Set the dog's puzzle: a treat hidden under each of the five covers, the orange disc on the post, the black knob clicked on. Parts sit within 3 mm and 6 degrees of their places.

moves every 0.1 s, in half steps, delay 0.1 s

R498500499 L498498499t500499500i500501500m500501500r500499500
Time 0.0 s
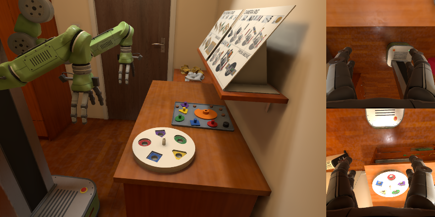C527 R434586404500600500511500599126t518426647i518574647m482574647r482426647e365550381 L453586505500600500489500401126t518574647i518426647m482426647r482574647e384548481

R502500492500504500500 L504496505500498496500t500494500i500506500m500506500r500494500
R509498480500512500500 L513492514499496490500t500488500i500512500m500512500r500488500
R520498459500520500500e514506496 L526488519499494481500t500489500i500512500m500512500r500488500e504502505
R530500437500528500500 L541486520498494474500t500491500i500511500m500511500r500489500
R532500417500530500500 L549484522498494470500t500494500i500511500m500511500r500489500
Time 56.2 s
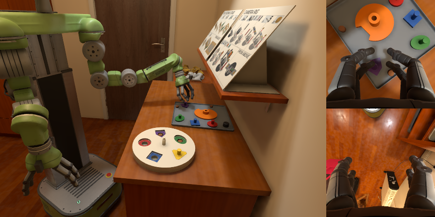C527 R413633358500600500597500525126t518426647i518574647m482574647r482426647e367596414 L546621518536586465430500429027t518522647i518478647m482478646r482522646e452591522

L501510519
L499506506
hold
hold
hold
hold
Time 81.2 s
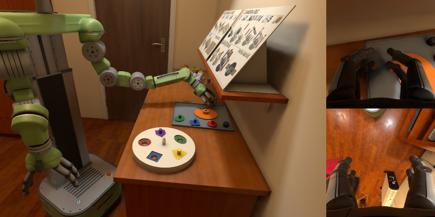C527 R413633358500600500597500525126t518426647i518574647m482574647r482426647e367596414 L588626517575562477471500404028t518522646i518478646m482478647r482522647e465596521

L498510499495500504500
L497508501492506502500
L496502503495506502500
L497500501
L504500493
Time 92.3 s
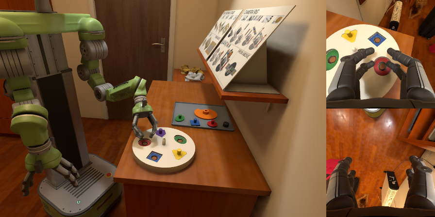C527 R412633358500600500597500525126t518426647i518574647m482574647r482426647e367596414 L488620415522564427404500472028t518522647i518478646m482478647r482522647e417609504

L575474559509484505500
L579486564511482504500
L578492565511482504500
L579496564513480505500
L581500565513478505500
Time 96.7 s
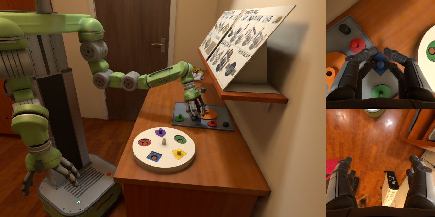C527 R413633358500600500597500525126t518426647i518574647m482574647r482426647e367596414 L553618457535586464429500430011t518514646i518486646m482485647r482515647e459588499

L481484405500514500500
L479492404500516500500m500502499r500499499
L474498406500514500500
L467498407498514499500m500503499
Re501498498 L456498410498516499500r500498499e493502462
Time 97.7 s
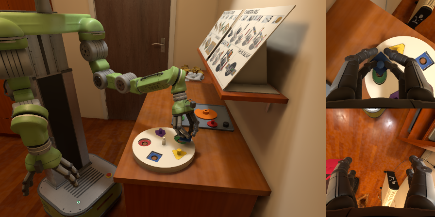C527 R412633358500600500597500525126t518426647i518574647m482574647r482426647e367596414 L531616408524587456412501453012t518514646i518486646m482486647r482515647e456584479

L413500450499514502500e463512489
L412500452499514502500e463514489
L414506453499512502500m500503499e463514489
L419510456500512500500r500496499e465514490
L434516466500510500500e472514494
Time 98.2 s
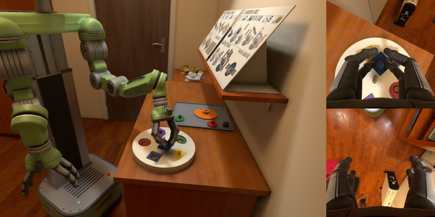C527 R412633358500600500597500525126t518426647i518574647m482574647r482426647e367596414 L507617394518587453407500465012t518514646i518486646m482486647r482515647e445588475

L453518477e481514497
L474520488499502502500e490512497
L490518497
L497510501
hold
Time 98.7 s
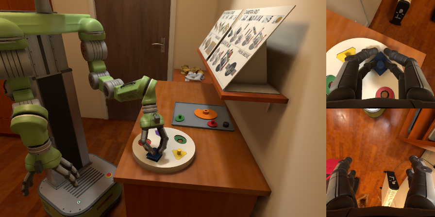C527 R412633357500600500597500525126t518426647i518574647m482574647r482426647e367596414 L498622390516587453405500468012t518514646i518486646m482485647r482514647e440591475

Lm500504499
hold
Lr500496500
hold
L500500504
hold
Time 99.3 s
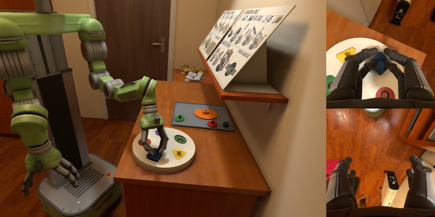C527 R412633357500600500597500525126t518426647i518574647m482574647r482426647e367596414 L499622390516587453405500468012t518514646i518486646m482486647r482515648e440592475

Lr500495498
hold
hold
Lm500504498r500496498
hold
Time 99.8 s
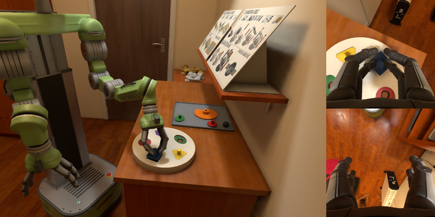C527 R412633357500600500597500525126t518426647i518574647m482574647r482426647e367596414 L499622390516587453405500468012t518514646i518486646m482485647r482514647e440592475

Lr500496498
Lr500496498
hold
Lm500505498
hold
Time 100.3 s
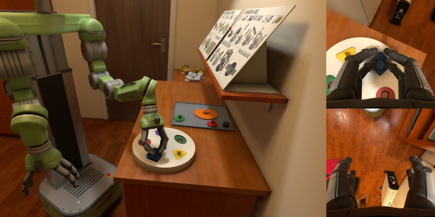C527 R412633357500600500597500525126t518426647i518574647m482574647r482426647e367596414 L499622390516587453405500468012t518514646i518486646m482486646r482514647e440592475

hold
L500502500m500505499
L498504499
L498504499500502500500
L499506502
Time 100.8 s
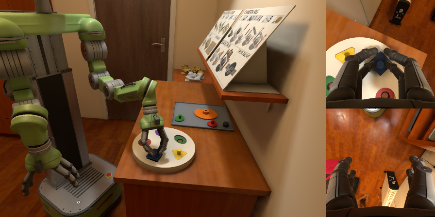C527 R412633357500600500597500525126t518426647i518574647m482574647r482426647e367596414 L499623390516587453405500468012t518514646i518486646m482486647r482514647e440592475

L499508502r500495498
L499510502
L499510502
L498510504
L498506504
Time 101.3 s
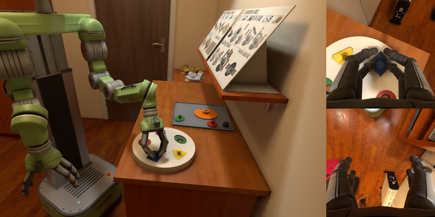C527 R412633357500600500597500525126t518426647i518574647m482574647r482426647e367596414 L499626389516587453405500469012t518514646i518486646m482486647r482514646e440593475

hold
L499502502
hold
Lt500503500i500497500m500501498r500499499
Lt500509500i500491500m500494498r500506499
L499500502t500510500i500490500m500491499r500509499
Lm500490500r500510500
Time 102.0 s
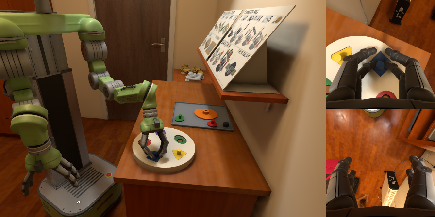C527 R412633357500600500597500525126t518426647i518574647m482574647r482426647e367596414 L499626390516587453405500469022t518519646i518481646m482484645r482516645e440593475

L499494502t500501500i500498500m500496501r500507501
L500476504i500501500m500499501r500502501
L502456513m500501501r500499501
L513446539
L524448565
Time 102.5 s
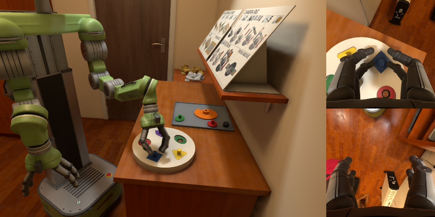C527 R412633357500600500597500525126t518426647i518574647m482574647r482426647e367596414 L499620391516587453405500469028t518522646i518478646m482478646r482523646e440591475

L531460585
L536476597
L537490600500502500500
L537496600e509506542
L537498600502502501500e509506542
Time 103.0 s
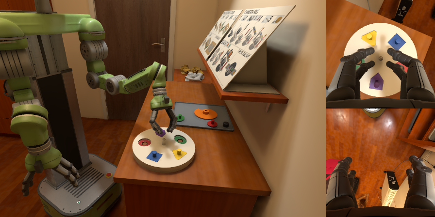C527 R412633358500600500597500525126t518426647i518574647m482574647r482426647e367596414 L508613415516586452405500470028t518522646i518478646m482478646r482522646e441590486

L537498600e510502540
L537500600e510500540
L535500599e511498538
L535500599502502501500e515496535
L535500599e519496533
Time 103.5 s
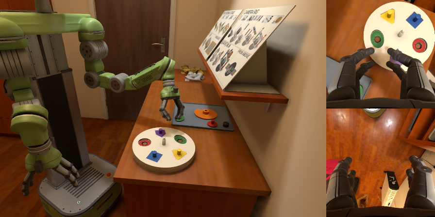C527 R412633358500600500597500525126t518426647i518574647m482574647r482426647e367596414 L519612442515586452404500470028t518522646i518478646m482478646r482522646e444591497

L538502598501502498500
L536506597
L534512596
L531522590502500501500
L524530565
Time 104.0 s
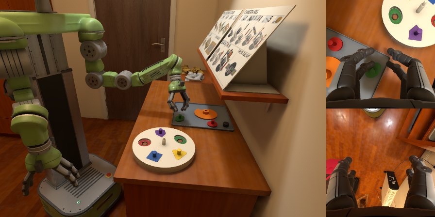C527 R413633358500600500597500525126t518426647i518574647m482574647r482426647e367596414 L529615469514586452404500472028t518522646i518478646m482478646r482522646e448590507

L515536543
L506532522
L501522507
L497510501
hold
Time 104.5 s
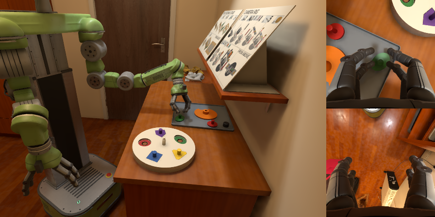C527 R413633358500600500597500525126t518426647i518574647m482574647r482426647e367596414 L532623477514587452404500472028t518522646i518478646m482478646r482522646e450592510

L498498499
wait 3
L498498499
L496498498
hold
hold
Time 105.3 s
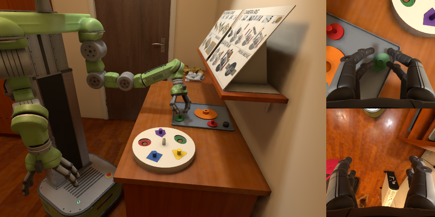C527 R413633358500600500597500525126t518426647i518574647m482574647r482426647e367596414 L532623477514587452404500472028t518522646i518478646m482478646r482522646e450593510

hold
L500514500
L502528496
L501532498
L498526499t500498500i500502500m500503500r500498500
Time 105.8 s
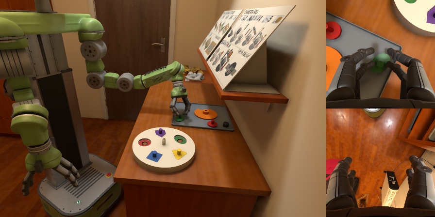C527 R413633358500600500597500525126t518426647i518574647m482574647r482426647e367596414 L532627476514587452404500472028t518522646i518478646m482478646r482522646e450594510

L497516501t500496500i500504500m500505500r500495500
Lt500496500i500504500
L497500501t500496500i500504500m500505500r500495500
Lt500496500i500504500m500504500r500495500
Lt500500501i500501500m500501500r500499500
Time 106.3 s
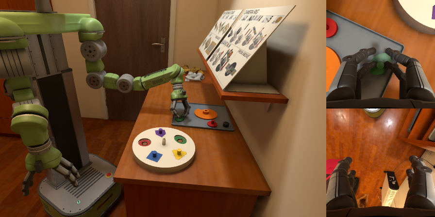C527 R413633358500600500597500525126t518426647i518574647m482574647r482426647e367596414 L532630476514587452404500472019t518517646i518482646m482483647r482517646e449596510

Lt500489495i500517493m500517493r500483493
Lt500475487i500534481m500535480r500466480
L498494499t500468480i500542470m500544468r500456469
L498480495t500479488i500529481m500540473r500460474
L498464483498498499500t500486492i500520488m500533480r500467481
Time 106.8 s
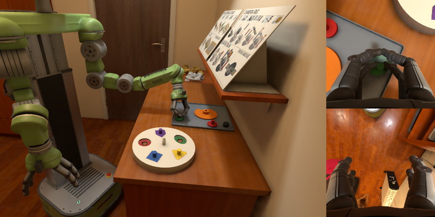C527 R413633358500600500597500525126t518426647i518574647m482574647r482426647e367596414 L532630476514587452404500472000t518506642i518497640m482488645r482512645e449596510

L495462459500486500500t500492495i500511494m500525487r500475488
L492468439500472500500t500499499i500502499m500516493r500484494e488502473
L493476433500466500500t500506502i500493503m500507498r500494498e484508471
L494484435500466500500t500508502i500489504m500502499r500498499e484506471
L496490441498466499500t500507502m500503499e485504474
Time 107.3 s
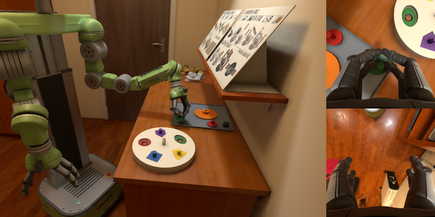C527 R413633358500600500597500525126t518426647i518574647m482574647r482426647e367596414 L532622463524587456412500453000t518510643i518494642m482487646r482514646e447595505

L497492443498464499500t500496498i500505497m500515494r500485494e485506474
L496494445500464500500t500481491i500525486m500531483r500469483
L496494445500466500500t500468480i500541468m500546464r500454465
L495494447499466497500t500471479i500537467m500549457r500450457
L493496446499464497500t500478484i500530476m500545465r500455466
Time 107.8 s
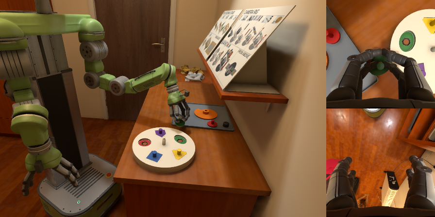C527 R413633358500600500597500525126t518426647i518574647m482574647r482426647e367596414 L531620447537587466432500426000t518506641i518497639m482488645r482512645e443595498

L493498446500464500500t500484489i500523485m500538475r500462475
L495498443500466500500t500490493i500515491m500531482r500469482
L494498440498466499500t500496498i500507497m500523489r500477489
L495498438500466500500t500503501i500497502m500514495r500486495
L493498442500472500500t500509503i500488505m500504499r500496499
